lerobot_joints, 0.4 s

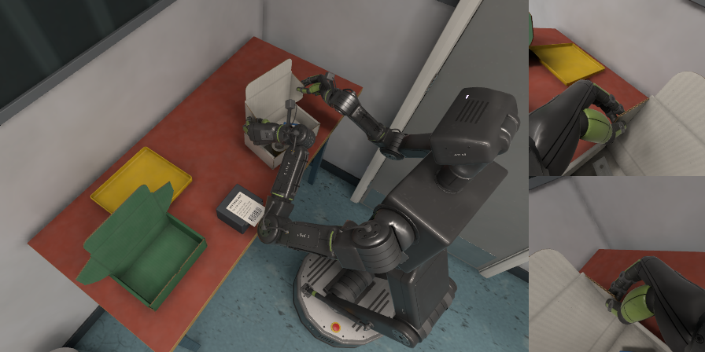R joints 33 12 -27 110 -17 -85 108, 610 -148 1059, 77 38 -52, 44 -90 -1, 0, tips 17 35 123, 22 51 125, 7 49 124, -10 42 56, -22 42 51. L joints 48 18 -50 106 -11 -94 130, 609 93 1057, 77 -36 -52, -42 -91 1, 0, tips 16 -39 124, 24 -54 126, 6 -52 123, -10 -43 56, -22 -42 51. Torso joints 457. Base. Camera 44 604 1969, 35 -37 -86, -68 -73 3
{"right_j1.pos": 33.4, "right_j2.pos": 11.6, "right_j3.pos": -26.9, "right_j4.pos": 110.5, "right_j5.pos": -16.6, "right_j6.pos": -84.5, "right_j7.pos": 108.5, "right_grip.pos": 0, "right_thumb_x.pos": 17.3, "right_thumb_y.pos": 34.6, "right_thumb_z.pos": 123.2, "right_index_x.pos": 22.3, "right_index_y.pos": 50.6, "right_index_z.pos": 124.6, "right_middle_x.pos": 7.3, "right_middle_y.pos": 48.8, "right_middle_z.pos": 124.3, "right_ring_x.pos": -10.3, "right_ring_y.pos": 42.4, "right_ring_z.pos": 56.0, "right_little_x.pos": -21.9, "right_little_y.pos": 42.0, "right_little_z.pos": 50.9, "left_j1.pos": 47.5, "left_j2.pos": 17.6, "left_j3.pos": -50.1, "left_j4.pos": 105.9, "left_j5.pos": -11.3, "left_j6.pos": -93.7, "left_j7.pos": 130.2, "left_grip.pos": 0, "left_thumb_x.pos": 16.4, "left_thumb_y.pos": -38.7, "left_thumb_z.pos": 123.7, "left_index_x.pos": 24.2, "left_index_y.pos": -54.0, "left_index_z.pos": 125.9, "left_middle_x.pos": 6.2, "left_middle_y.pos": -51.8, "left_middle_z.pos": 123.4, "left_ring_x.pos": -9.9, "left_ring_y.pos": -43.2, "left_ring_z.pos": 55.7, "left_little_x.pos": -22.0, "left_little_y.pos": -42.2, "left_little_z.pos": 50.7, "t1.pos": 456.6, "forward.pos": 0.0, "left.pos": 0.0, "turn_left.pos": 0.0}

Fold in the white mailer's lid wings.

{"right_j1.pos": 33.0, "right_j2.pos": 12.4, "right_j3.pos": -35.9, "right_j4.pos": 112.0, "right_j5.pos": -24.6, "right_j6.pos": -91.6, "right_j7.pos": 120.2, "right_grip.pos": 0, "right_thumb_x.pos": 16.1, "right_thumb_y.pos": 47.7, "right_thumb_z.pos": 119.1, "right_index_x.pos": 20.8, "right_index_y.pos": 42.8, "right_index_z.pos": 121.2, "right_middle_x.pos": 5.3, "right_middle_y.pos": 42.7, "right_middle_z.pos": 121.2, "right_ring_x.pos": -10.4, "right_ring_y.pos": 43.0, "right_ring_z.pos": 56.0, "right_little_x.pos": -21.6, "right_little_y.pos": 42.1, "right_little_z.pos": 51.0, "left_j1.pos": 41.5, "left_j2.pos": 14.7, "left_j3.pos": -56.6, "left_j4.pos": 105.9, "left_j5.pos": -29.6, "left_j6.pos": -95.1, "left_j7.pos": 145.2, "left_grip.pos": 0, "left_thumb_x.pos": 18.4, "left_thumb_y.pos": -53.1, "left_thumb_z.pos": 118.6, "left_index_x.pos": 20.8, "left_index_y.pos": -41.6, "left_index_z.pos": 120.8, "left_middle_x.pos": 5.7, "left_middle_y.pos": -48.9, "left_middle_z.pos": 121.7, "left_ring_x.pos": -10.3, "left_ring_y.pos": -42.6, "left_ring_z.pos": 55.9, "left_little_x.pos": -21.3, "left_little_y.pos": -41.3, "left_little_z.pos": 51.1, "t1.pos": 456.2, "forward.pos": 0.2, "left.pos": 0.2, "turn_left.pos": 0.0}
